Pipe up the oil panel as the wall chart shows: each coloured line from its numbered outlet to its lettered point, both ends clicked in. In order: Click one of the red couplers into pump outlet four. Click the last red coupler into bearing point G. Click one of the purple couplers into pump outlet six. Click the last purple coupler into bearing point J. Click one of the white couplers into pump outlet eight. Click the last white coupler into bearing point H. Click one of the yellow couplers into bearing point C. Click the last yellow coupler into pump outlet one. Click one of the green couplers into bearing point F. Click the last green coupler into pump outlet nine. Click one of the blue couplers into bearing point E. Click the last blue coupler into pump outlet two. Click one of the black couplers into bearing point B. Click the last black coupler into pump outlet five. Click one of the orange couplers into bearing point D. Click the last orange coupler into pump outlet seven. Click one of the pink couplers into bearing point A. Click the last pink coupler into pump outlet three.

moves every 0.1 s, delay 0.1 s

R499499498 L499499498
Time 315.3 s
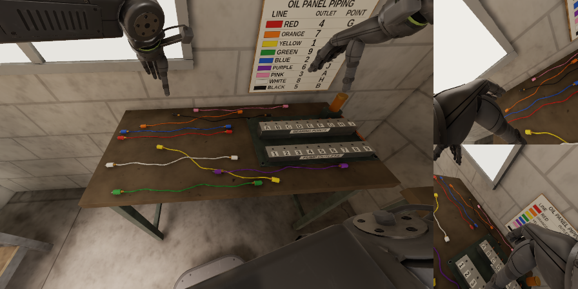C549 R563544338500600500469500595080t513490603i518589604m503590605r489590602l476588586e616518259 L463557355500600500531500405081t513510603i518411604m503410605r489410602l476412586e422507274 E482549

Lm500501500
Li498500500m500516499r500509501l500502501
Li497500500m500537488r500536496l502520506
Li496500500m501547468r502553473l505545497
Li497500500m502534463r502543457l506551473
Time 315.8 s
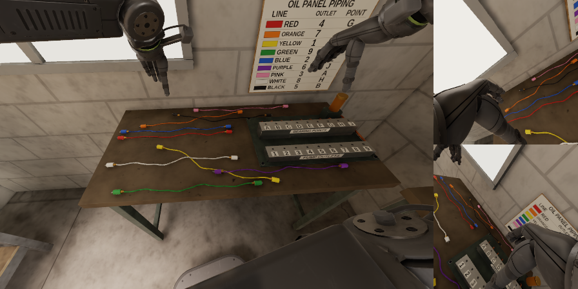C549 R562544337500600500469500595080t513490603i518589604m503590605r489590602l476588586e616518259 L463557355500600500531500405068t513510603i515411604m504449592r489448596l478436591e422507274 E482549

Lr502519463l503531461
Ll501509471
Lm500501495l500500487
Lm500500496r500499496l501500495
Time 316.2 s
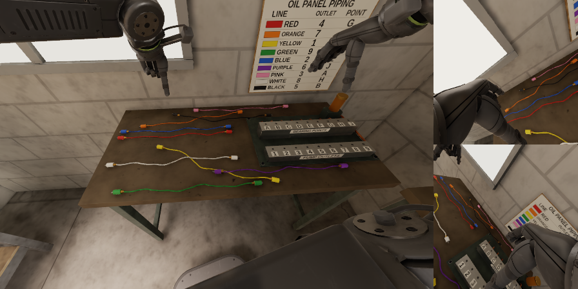C549 R563544337500600500469500595080t513490603i518589604m503590605r489590602l476588586e616518259 L463557355500600500531500405061t513511603i513411604m505464565r491467559l482467553e422507274 E482549

Rm500499500
Ri498500500m500484499r500491501l500498501 Lr500500498
Ri496500500m500463488r500464495l502480506 Lr500500499
Ri496500500m501453468r502447473l505455497
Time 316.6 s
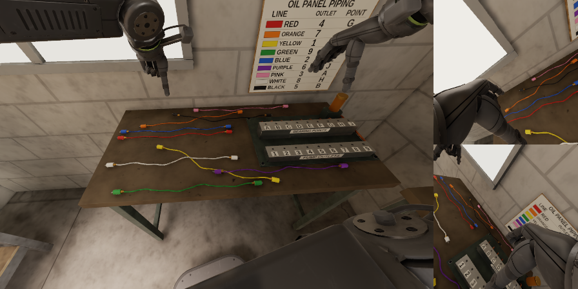C549 R563544337500600500469500595077t513490603i516589604m503570603r489575603l477582589e616518259 L463557355500600500531500405061t513511603i513411604m505463563r491466556l482467550e422507274 E482549

Ri497500500m502466463r502458456l506449473
Rr502481463l503469461
Rl502491469
Rm500499495l500500489
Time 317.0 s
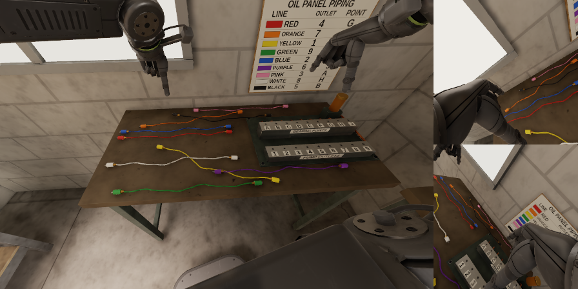C549 R562544337500600500469500595060t513489603i513589604m505537567r491533559l482532555e616518259 L463557355500600500531500405061t513511603i513411604m505463563r491466556l482467550e422507274 E482549

Rm500500496r500501496l501500496
R500496499r500500498 L500497499
R500489499e500491501 L500490499e501492501
R499480499r500500499e500482501 L499480499e501483501
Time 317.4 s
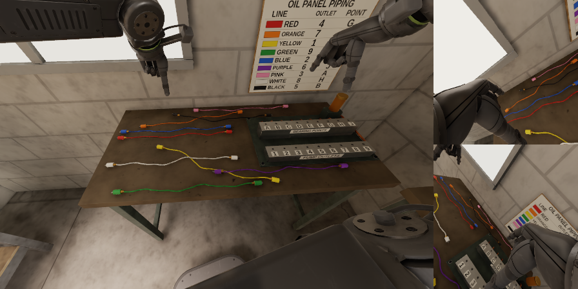C549 R563543338500600500469500595061t513489603i513589604m505537563r492533556l482532551e616518259 L464556355500600500531500405061t513511603i513411604m505463563r491466556l482467550e422507274 E482549

R499473498e500474501 L499472498e500475500
R499471498e500472501 L499470498e500473500
R499473498e500473501 L499474498e500473501
R499481498e501479501 L499482499e500479502
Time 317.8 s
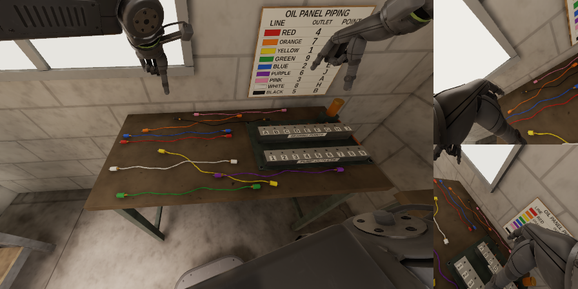C549 R563543338500600500469500595061t513489603i513589604m505537563r492533556l482532551e616518259 L463556355500600500531500405061t513511603i513411604m505463563r491466556l482467550e422507274 E482549

Le500489501
hold
hold
hold
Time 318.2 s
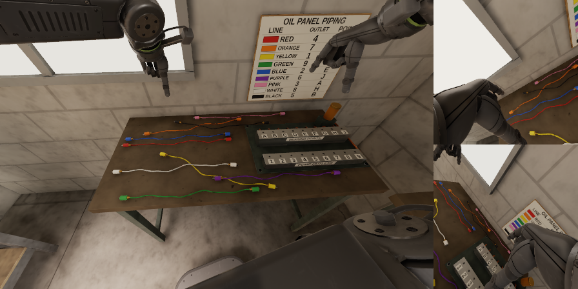C549 R562544337500600500469500595061t513489603i513589604m505537563r492533556l482532551e616519259 L463557355500600500531500405061t513511603i513411604m505463563r491466556l482467550e422507274 E482549

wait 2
L501501497500501499500
L504505496499502497500
L508512494497505494500e491514507
L513519492494507491500e485523511
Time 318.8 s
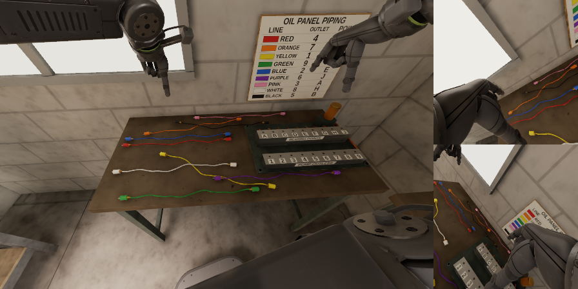C549 R563544337500600500469500595061t513489603i513589604m505537563r492533556l482532551e616519259 L464557355501600500531499405061t513511603i513411604m505463563r491466556l482467550e421507274 E482549

R499499499 L517525489493510488500e479533513
L519528485492512484500e473542513
L519528482492513480500e469552512
L517526480492513477500e465560508
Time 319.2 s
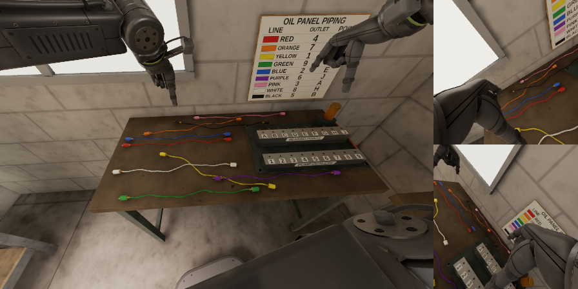C549 R562544338500600500469500595061t513489603i513589604m505537563r492533556l482532551e616519259 L471566351515598490518487402061t513511603i513411604m505463563r491466556l482467550e412521279 E482549

L511523480494512474500e464568504
L502520480496511472500e461577496
L490517481498508471500e462582488
L476516482500504472500e463582477
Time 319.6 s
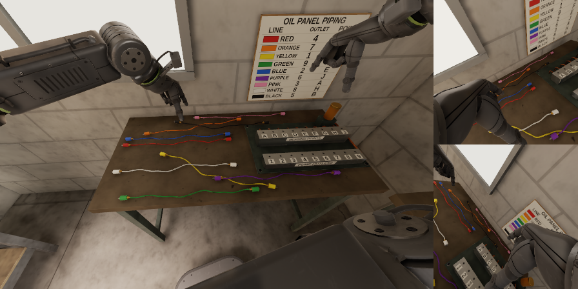C549 R563544338500600500469500595061t513489603i513589604m505537563r492533556l482532551e616519259 L475574344541589480499478402061t513511603i513411604m505463563r491466556l482467550e400545278 E482549

L463516483502500474500e466583466
L450518483504496477500e469579456
L439520481506493481500e472573446
L431524478507490486500e476564438
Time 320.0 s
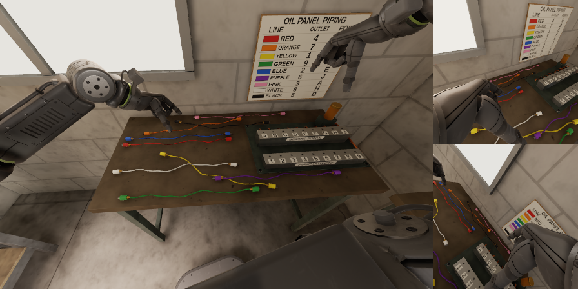C549 R563544338500600500469500595061t513489603i513589604m505537563r492533556l482532551e616519259 L464579339565574482493482402061t513511603i513411604m505463563r491466556l482467550e389571265 E482549

L426526474507488492500e480554433
L425527470506487497500e483542431
L427526466505487502500e486530431
L433523464505488505500e489520434
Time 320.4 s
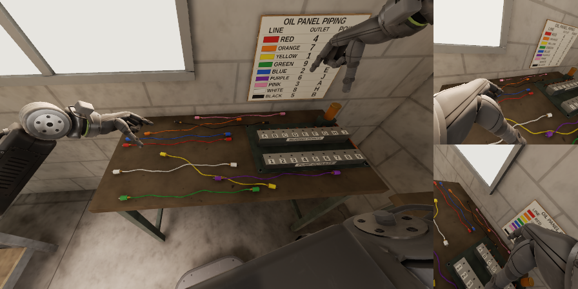C549 R563544338500600500469500595061t513489603i513589604m505537563r492533556l482532551e616519259 L441587332573568497505491401061t513511603i513411604m505463563r491466556l482467550e383587242 E482549

L440520464504489509500e491510440
L448516465503491511500e493503447
L456512468502493511500e494498455
L465509472501495511500e496495463
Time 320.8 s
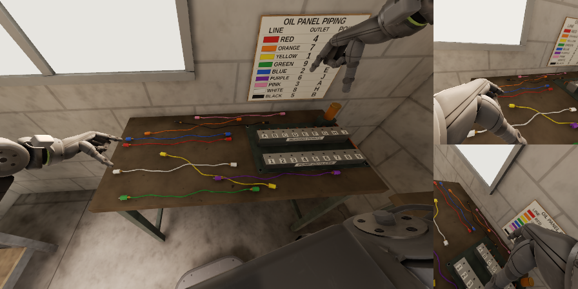C549 R563544338500600500469500595061t513489603i513589604m505537563r492533556l482532551e616519259 L420594321566574510518497402061t513511603i513411604m505463563r491466556l482467550e380589223 E482549

L473506477500497510500e497495471
L481503482500498508500
L488502488500499506500
L494501493
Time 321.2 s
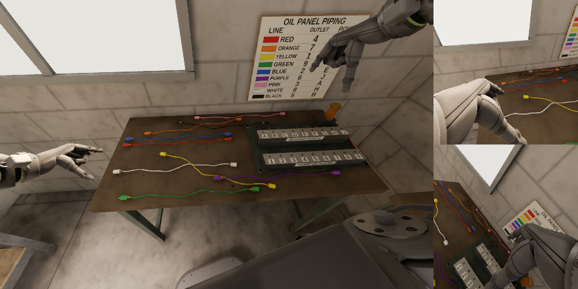C549 R563544338500600500469500595061t513489603i513589604m505537563r492533556l482532551e616519259 L411596314557581513523500403061t513511603i513411604m505463563r491466556l482467550e379587215 E482549

hold
hold
hold
hold
hold
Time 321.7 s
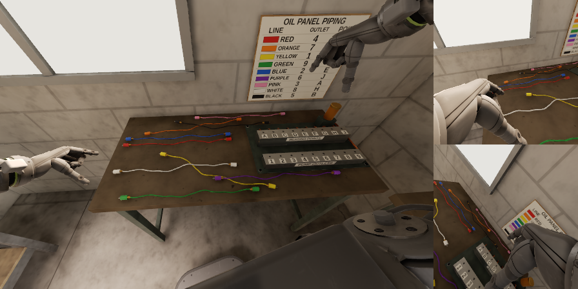C549 R563544338500600500469500595061t513489603i513589604m505537563r492533556l482532551e616519259 L410596313556582513523500403061t513511603i513411604m505463563r491466556l482467550e379586214 E482549

L501499498
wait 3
L500499499
R499503501500499501500
R496511506499498503500e503510511
R491522513498497506500e507522523
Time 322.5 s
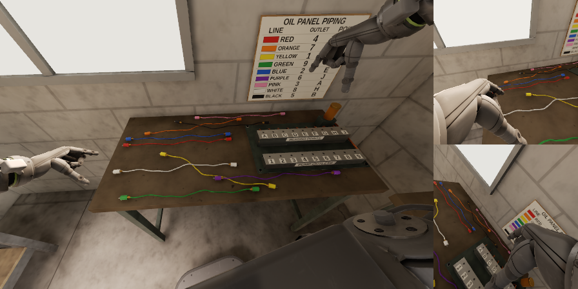C549 R562544338499600500468500595061t513489603i513589604m505537563r492533556l482532551e616519260 L410596313556582513523500403061t513511603i513411604m505463563r491466556l482467550e379586214 E482549

R485534519497496509500e509536535
R478546523495495512500e510551543
R471556524494495515500e507565547
R464563523494495518500e502577547
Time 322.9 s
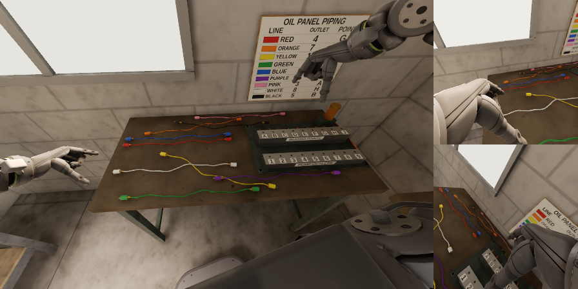C549 R555559346487599494463501593061t513489603i513589604m505537563r492533556l482532551e620535273 L410596313556582513523500403061t513511603i513411604m505463563r491466556l482467550e378586214 E482549

R457567519493496520500e494585543
R453567514492497521500e486589538
R451564508492499520500e480589528
R452557502492500519500e476582519
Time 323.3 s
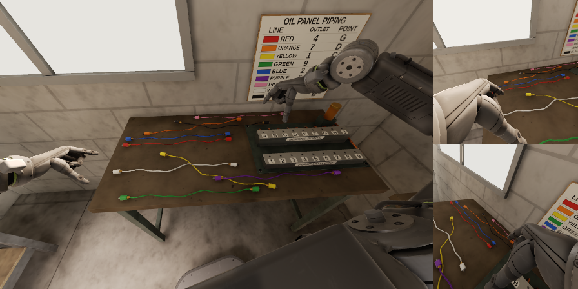C549 R540581351465592484459500591061t513489603i513589604m505537563r492533556l482532551e616563287 L410596312556582513523500403061t513511603i513411604m505463563r491466556l482467550e378586214 E482549

R457548498493501517500e475571510
R464537496494501514500e476559504
R474526496496502510500e481542501 L500499498
R484515497498501506500
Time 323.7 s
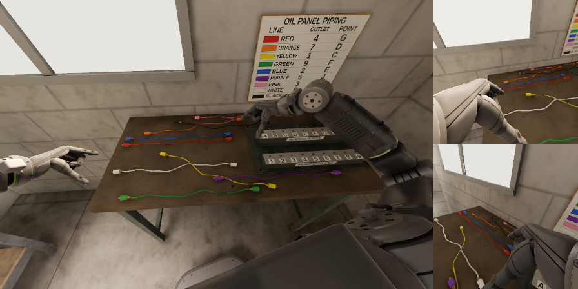C549 R526595351449583478460500592061t513489603i513589604m505537563r492533556l482532551e609584289 L410596312556582513523500403061t513511603i513411604m505463563r491466556l482467550e379586214 E482549

hold
hold
hold
hold
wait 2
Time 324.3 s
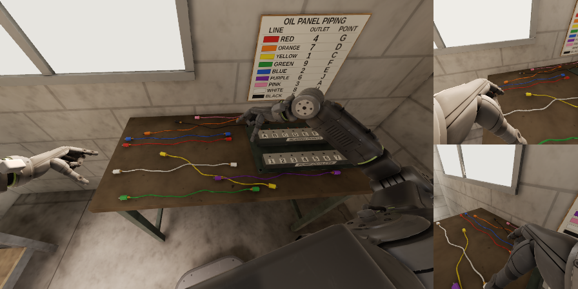C549 R525596350447582477460500592061t513489603i513589604m505537563r492533556l482532551e607587289 L410596312556582513523500403061t513511603i513411604m505463563r491466556l482467550e378586214 E482549

R501499498
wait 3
E501499
E516494
E541485
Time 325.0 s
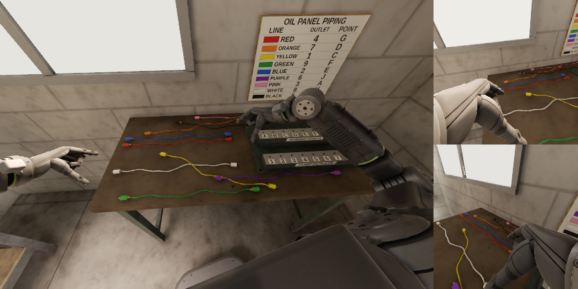C549 R526596350447582478462500592061t513489603i513589604m505537563r492533556l482532551e608587287 L411596313556582512521500402061t513511603i513411604m505463563r491466556l482467550e378586215 E482548

E565476
E571474
E554480
hold
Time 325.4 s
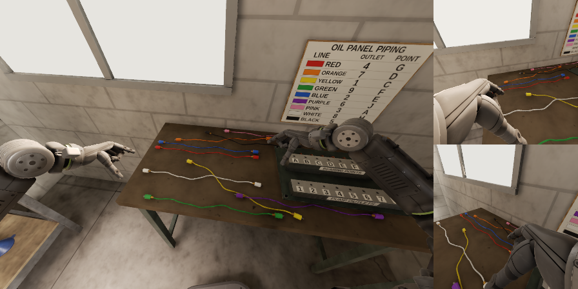C544 R553598339443582491484500599061t513489603i513589604m505537563r492533556l482532551e619588259 L433598331557582499498500400061t513511603i513411604m505463563r491466556l482467550e378588243 E496544

hold
hold
hold
hold
hold
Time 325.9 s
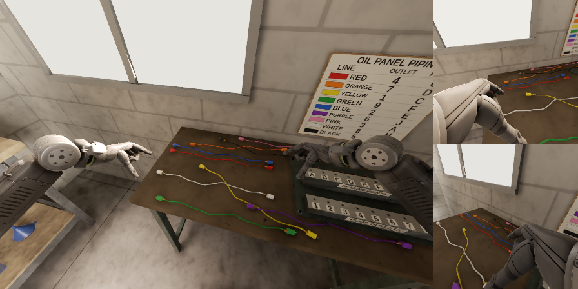C542 R561598335443582495491500600061t513489603i513589604m505537563r492533556l482532551e620589251 L440598335557582495491500400061t513511603i513411604m505463563r491466556l482467550e379588252 E500542

R516500500505503501500t500502500i500499500 L510501506501498495500t500498501i500502501
R534501501511505502500t500507501i500494501 L522502514502497490500t500493501i500507501
R555501502514507503500t500512501i500488501e503505463 L536503523502496487500t500488501i500511501
R569498503513507502500t500515501i500485501 L546503528502496487500t500488501i500511501
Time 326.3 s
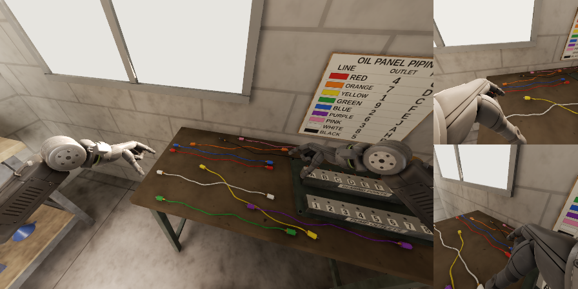C542 R570599336441581505496491599050t513496604i513582605m505537563r492533556l482532551e622589243 L446599339564577497494502400052t513505604i513419605m505463563r491466556l482467550e383593255 E500542

R575491503504507502500t500513500i500486500 L552504530502497491500i500513500
R574486503494507501500t500512500i500487500 L551506528502498496500t500496499i500512500
R558495501489507501500t500513500i500488500 L540513521t500497498i500511499
R540507500490506501500t500508500i500493500l500500499 L525519513t500492499i500507500
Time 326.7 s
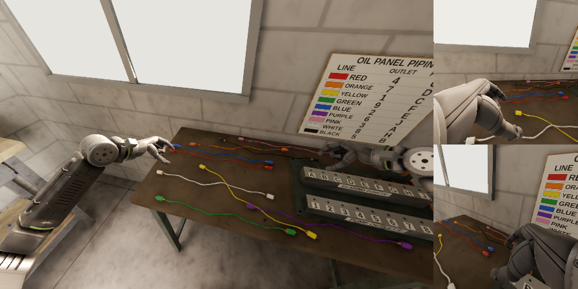C542 R593596337440580509504492600025t513513605i513564605m505537563r492533556l482532551e623587239 L462601349569572500496504400034t513495605i513434605m505463563r491466556l482467550e394602267 E500542

R521511498t502525494i503477494m500500498r500500498l500500498 L512517505t500490500i500505500
R509507498497502500500t500499500i500498500m501500500r500501500l500501500 Lt500489500i500504500
Rt499500500i500499500m500500501 L500503499501500499500t500495500i500507499
Rt499492502i498509502m500500501r500500501l500500501 Lt502477494i503525492m500500498r500500498l500499498
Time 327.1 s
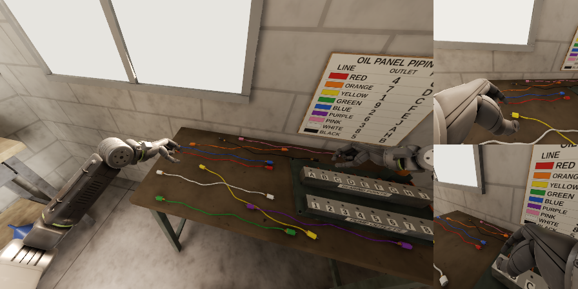C542 R599599337440579507507497600008t513524603i514553604m506537562r492534555l482533550e623586239 L465605350569572501496504400021t513485605i513439605m505463562r491466556l482467550e396604268 E500542

Lt499498500i499500500m500500499r500500499l500499500
Lt501486497i501509498l500500499
Lt499508502i498487503m500500501r500500501l500500501
Li499491502
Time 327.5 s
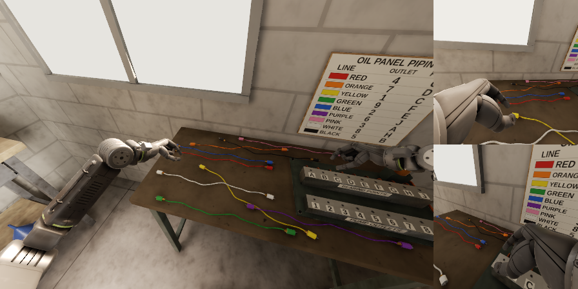C542 R599599337440580507507497600016t513519604i513559605m505537563r492534556l482533550e623586239 L465606351570572501496505400003t514473603i514450603m505463562r492466555l482467549e396604267 E500542

L499499499l500500501
R498499499
hold
hold
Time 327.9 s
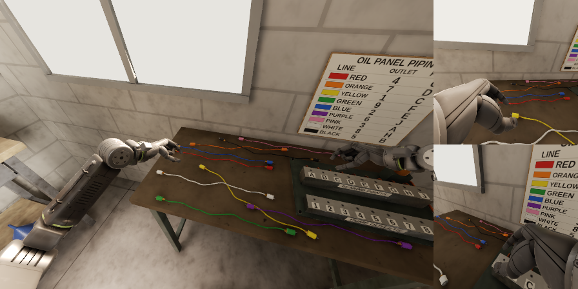C542 R598599337440580507507497600016t513519605i513559605m505537563r492534556l482533550e623586239 L465606351570572501496505400017t513481604i513440605m505463562r492466556l482467550e396604267 E500542

hold
hold
B501497498
B505487491
B510474481
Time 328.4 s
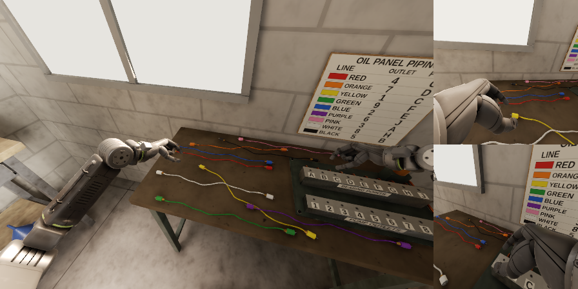C542 R599599338440580507507497600016t513519605i513559605m505537563r492534556l482533550e625586240 L466606351570571501496505400017t513481604i513440605m505463562r492466556l482467550e398604268 E500542

B514461471
B517451464
R505501499 B519444460
B519442459
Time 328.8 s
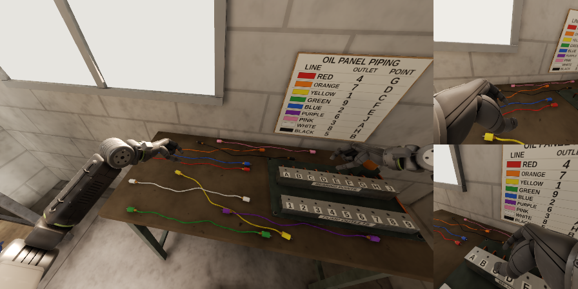C542 R599599338440580507507497600016t513519605i513559605m505537563r492534556l482533550e620586240 L466606351570571501496505400017t513481604i513440605m505463562r492466556l482467550e393604265 E500542

B519444460
B517450464
B514459470
B510472479
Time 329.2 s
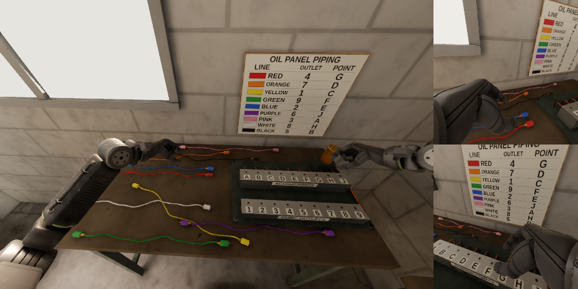C543 R598600337440579507507497600016t513519605i513559605m505537563r492534556l482533550e622586238 L465606350570572501496505400017t513481604i513440605m505463562r492466556l482467550e395604266 E500542

B505486489
hold
hold
hold
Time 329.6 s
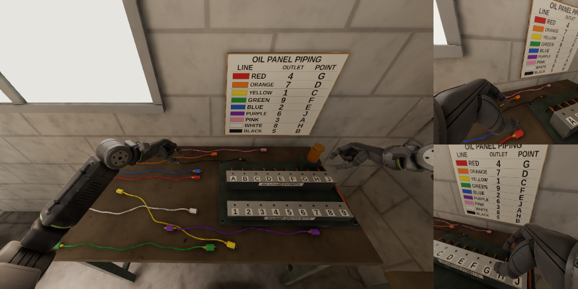C542 R598599337440580507507497600016t513519605i513559605m505537563r492534556l482533550e623586239 L465606350570571501496505400017t513481604i513440605m505463562r492466556l482467550e396604267 E500542

hold
hold
hold
hold
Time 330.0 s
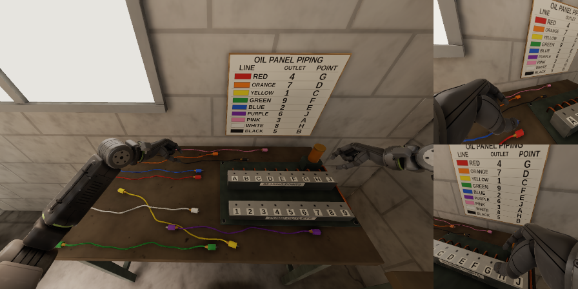C542 R598599337440580507507497600016t513519605i513559605m505537563r492534556l482533550e623586239 L465606351570572501496505400017t513481604i513440605m505463562r492466556l482467550e396604267 E500542

hold
hold
hold
hold
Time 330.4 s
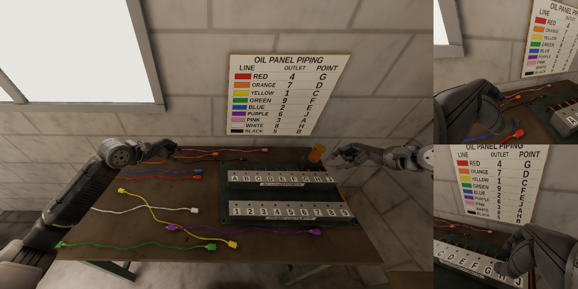C542 R599599337440580507507497600016t513519605i513559605m505537563r492534556l482533550e623586239 L465606351570572501496505400017t513481604i513440605m505463562r492466556l482467550e396604267 E500542

L501512501499499501500
L501525503498498502500
L501541505498497502500
L500548505498498501500
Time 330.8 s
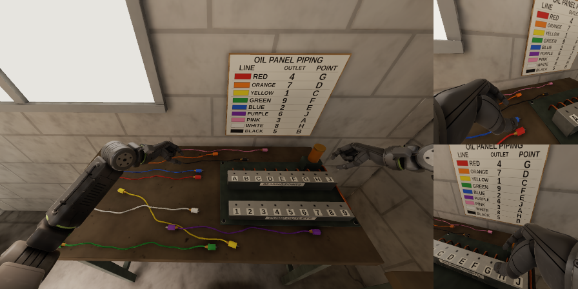C542 R598599337440580507507497600016t513519605i513559605m505537563r492534556l482533550e623586239 L466612352569573501498503400017t513481604i513440605m505463562r492466556l482467550e398606267 E500542

L499548504498498500500
L500542502498499499500
L502533501
L505525500499499499500
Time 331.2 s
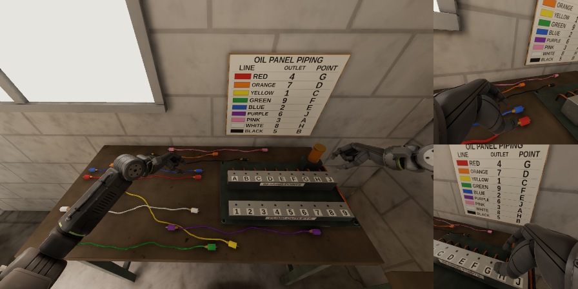C542 R599599337440580507507497600016t513519605i513559605m505537563r492534556l482533550e623586239 L466627353569572500499501400017t513481604i513440605m505463562r492466556l482467550e401611264 E500542

L507518499
L506513499
L504506499
hold
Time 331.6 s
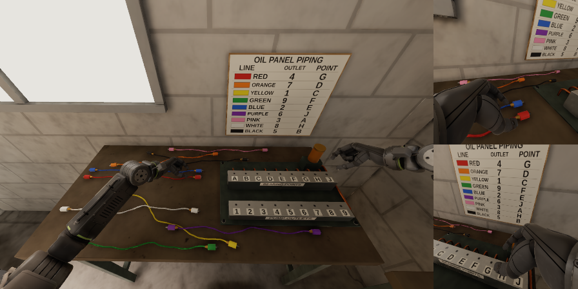C542 R598599337440580507507497600016t513519605i513559605m505537563r492534556l482533550e623586239 L468632353570572500500500400017t513481604i513440605m505463562r492466556l482467550e403613263 E500542

L500500499
hold
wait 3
L508507501t500498500i500502500
L516515503t500494499i500506499m500500499r500500499l501500499
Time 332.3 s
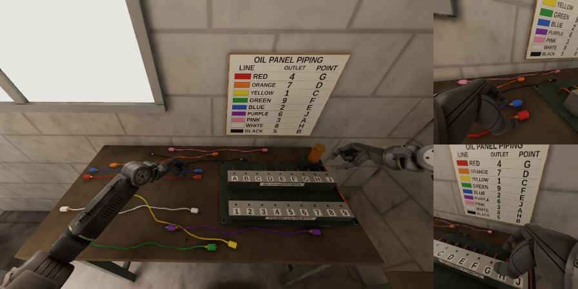C542 R598599337440580507507497600016t513519605i513559605m505537563r492534556l482533550e623586239 L468633353570572500500500400017t513481604i513440605m505463562r492466556l482467550e403613263 E500542

L521521503t500498500i500502500m500500501r500500499l501500500
L520521501t500498500i500503500m500500501
L514519500t501494499i501506499m500500499r500500499l500500499
L508516499t500499500i500501500m500500499r500500501l500500501
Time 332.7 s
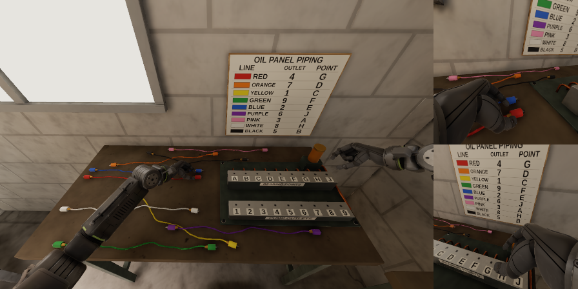C542 R598599337440580507507497600016t513519605i513559605m505537563r492534556l482533550e623586239 L475640354570572500500500400010t513476604i513446605m505464562r492466555l482467549e409616265 E500542

L504510499i499498500m500500501r500500501l500500501
Lt499503501m500500501
hold
hold
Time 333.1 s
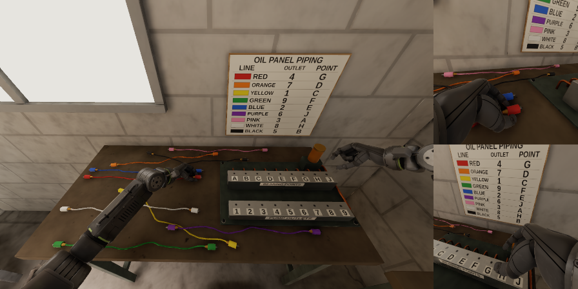C542 R598599337440580507507497600016t513519605i513559605m505537563r492534556l482533550e623586239 L476642355570572500500500400009t514476604i513445605m505464563r492466556l482467550e410617265 E500542

Lt498503501
Li499498501
Lt498500501i499500501
Lt499496500i500503500
Lt499495500i500505500
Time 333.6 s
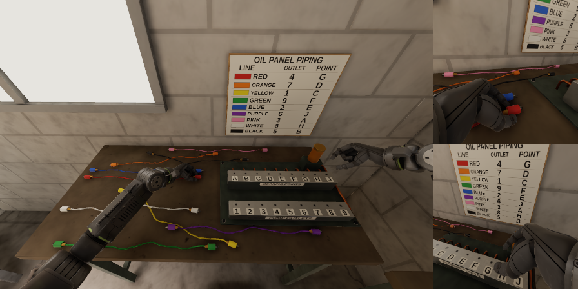C542 R598599337440580507507497600016t513519605i513559605m505537563r492534556l482533550e623586239 L476642355570572500500500400009t514476605i513446606m505464563r492466556l482467550e410617265 E500542

Lt499493500i501506500
Lt499494500i501506500
Lt499495498i501505498r500500499l500500499
Lt499491496i501509496m500500498r500500498l500500498
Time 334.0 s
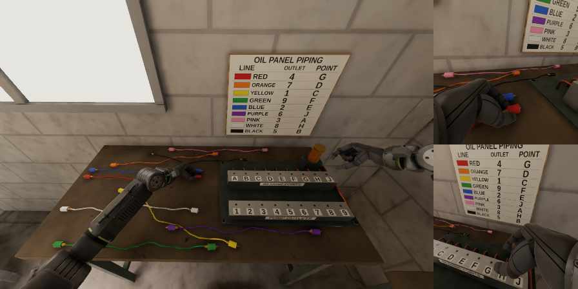C542 R599599337440580507507497600016t513519605i513559605m505537563r492534556l482533550e623586239 L476642355570572500500500400005t514472606i513448606m505464563r492466556l482467550e410617265 E500542

Lt500487495i502513495m500500497r500500497
Li501512496l501500498
Lm500500497r500500498l501500498
Lt499487496r500500498
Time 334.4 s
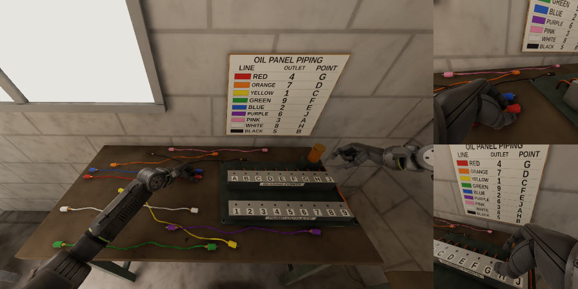C542 R598599337440580507507497600016t513519605i513559605m505537563r492534556l482533550e623586239 L476642355570572500500500400004t514472605i513449605m505463560r492466553l482467548e410617265 E500542

hold
Lm500500497r500500498l500500498
hold
hold
L502489499501506506500t500488496i502511497m500500498r500500498l500499498
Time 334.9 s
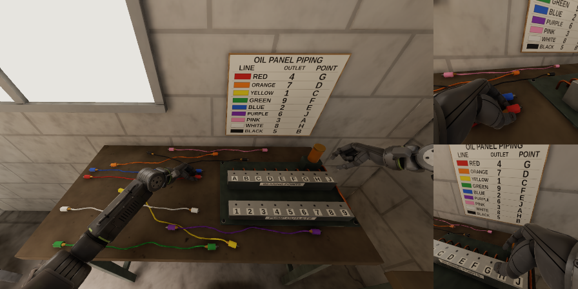C542 R598599337440580507507497600016t513519605i513559605m505537563r492534556l482533550e623586239 L476642355570572500500500400004t514472605i513449605m505463556r492467550l482467545e410617265 E500542

L505477499502512511500
L510467498504516515500t500491497i501508497m500500498r500499498
L514466497505518515500t500490497i501509497m500499498l500499499
L518468495507518515500i501510497
